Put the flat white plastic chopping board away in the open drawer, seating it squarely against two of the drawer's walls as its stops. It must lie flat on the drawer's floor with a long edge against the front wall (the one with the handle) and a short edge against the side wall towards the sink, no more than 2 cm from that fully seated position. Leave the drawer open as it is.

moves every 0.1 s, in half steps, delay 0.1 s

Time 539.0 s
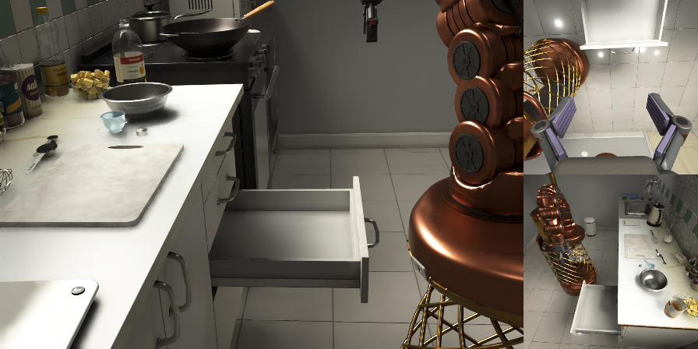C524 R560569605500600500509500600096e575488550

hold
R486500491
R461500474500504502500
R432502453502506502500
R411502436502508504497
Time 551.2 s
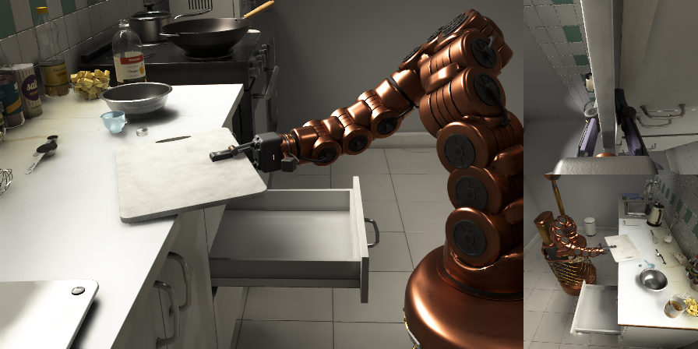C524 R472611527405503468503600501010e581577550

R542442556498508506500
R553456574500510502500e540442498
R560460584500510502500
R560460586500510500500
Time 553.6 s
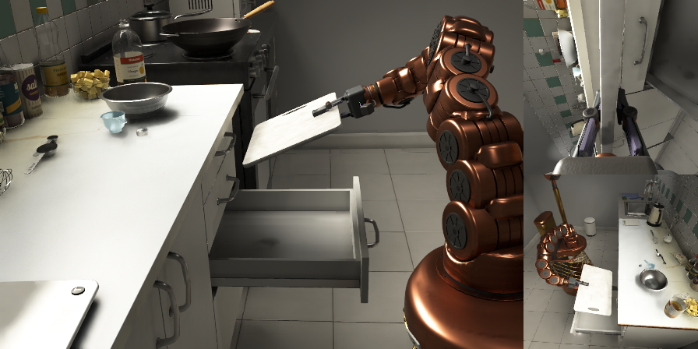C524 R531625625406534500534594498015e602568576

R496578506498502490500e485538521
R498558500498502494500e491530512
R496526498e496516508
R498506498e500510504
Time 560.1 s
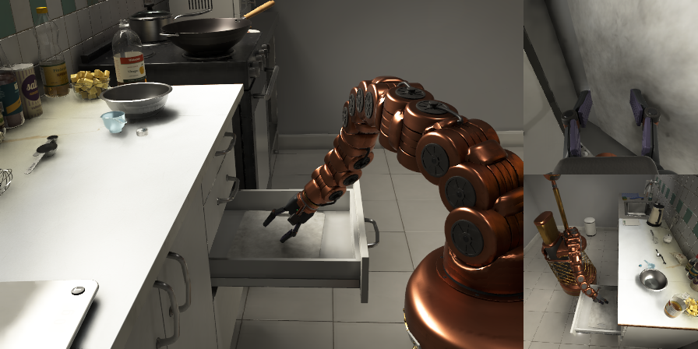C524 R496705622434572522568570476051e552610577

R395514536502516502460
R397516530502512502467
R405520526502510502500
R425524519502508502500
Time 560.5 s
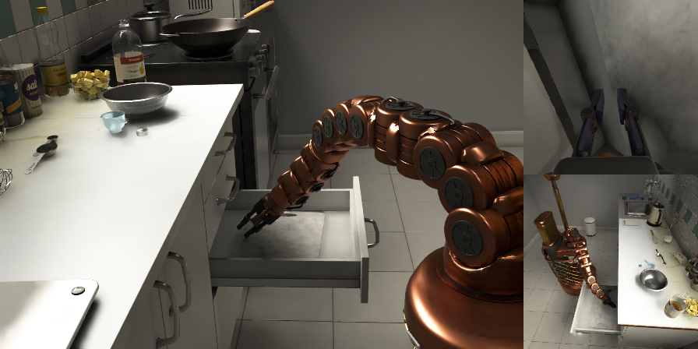C524 R474708630435570530563572470014e535619576

R450520512
R472522503
R488520504
R502520498
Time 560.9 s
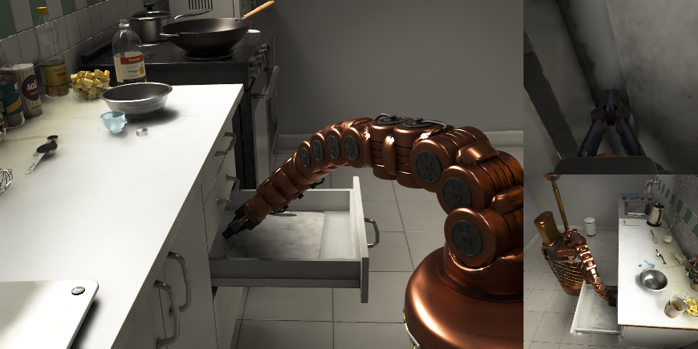C524 R463712633436569533562572468000e528630574

R516512497
R532502495498500496500
R548502488496500492500
R559502482496500490500
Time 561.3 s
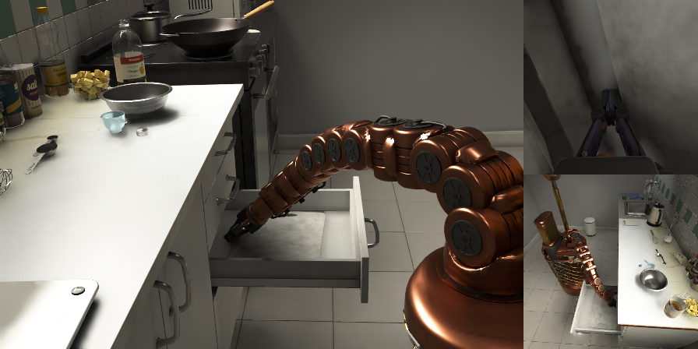C524 R466715633436570533562572468000e530630574

R565502479494500488500
R565502479494500488500
R559502484496500490500
R549502484496500494500
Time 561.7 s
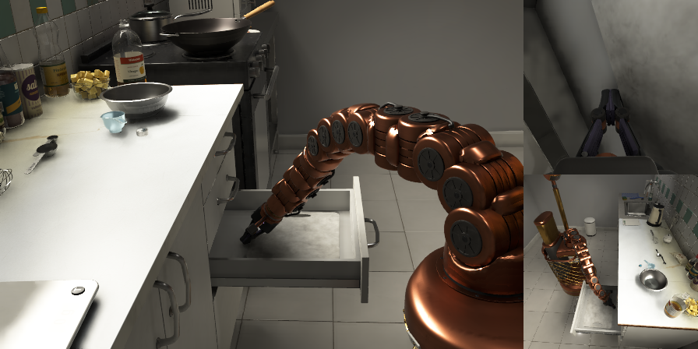C524 R478715629442575531567566465000e534622575

R538500488
R526502491
hold
hold
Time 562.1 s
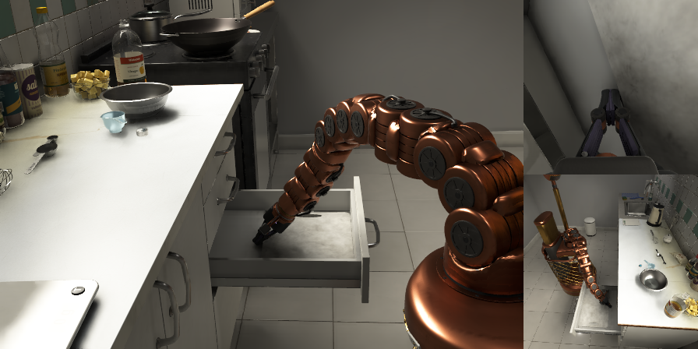C524 R486715626444577530568564464000e539618576

hold
R500484498
R500462498500500498516
R508432498498496496500
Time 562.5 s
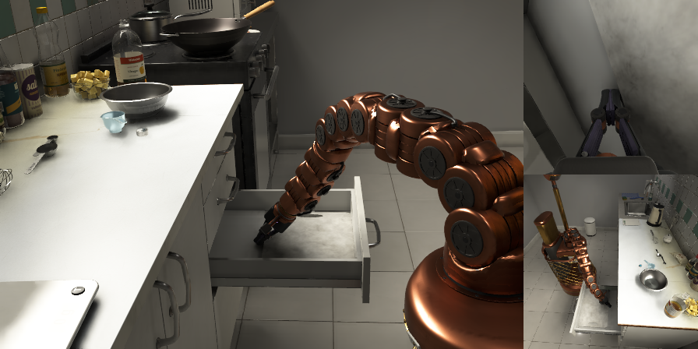C524 R487713626444578529569563464000e539617575

R522414493496494492539
R539404486494492488500
R549398484493490486540
R557398484493488484540
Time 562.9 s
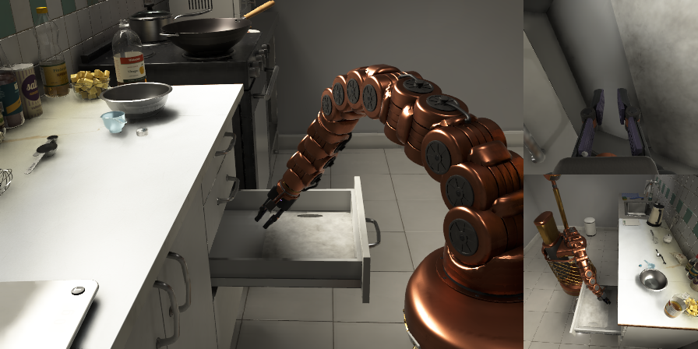C524 R492695624447581525574558466024e542599576

R557400482491488482540
R557398484491490482540
R557406486493490484540
R546422488494492488540
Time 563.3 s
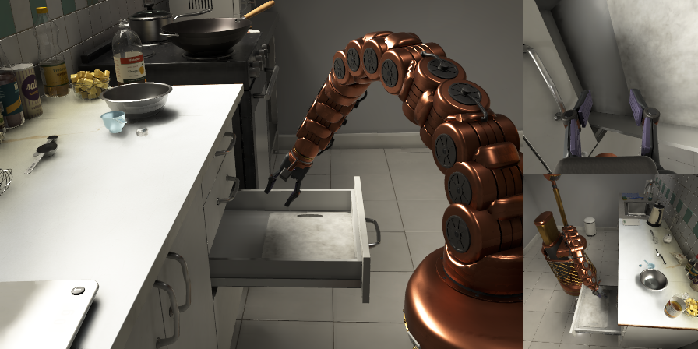C524 R504674620455588518582548469059e549577573

R534448493494494490532
R518472495
R506490498
hold
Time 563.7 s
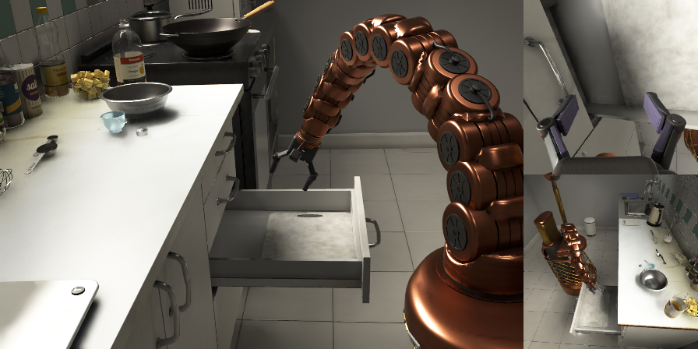C524 R509664618459590514585543471094e552566570

hold
hold
hold
hold
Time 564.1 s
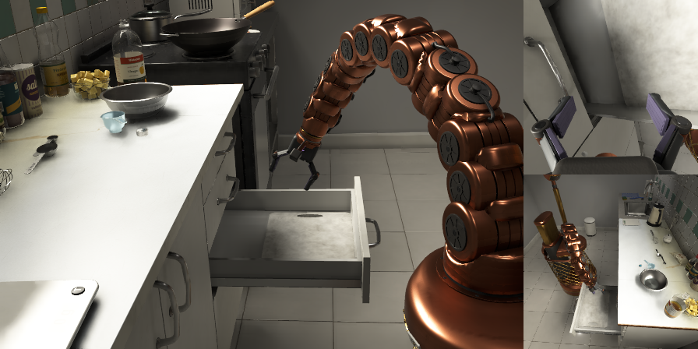C524 R509664618459590514585543471096e552566570

R500500500
hold
hold
hold
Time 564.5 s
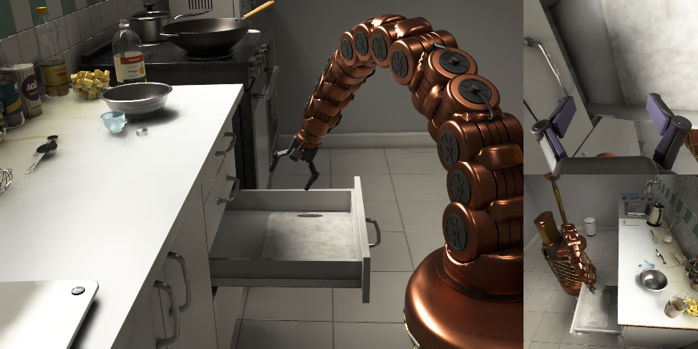C524 R509664618459590513585543471096e553566570

done
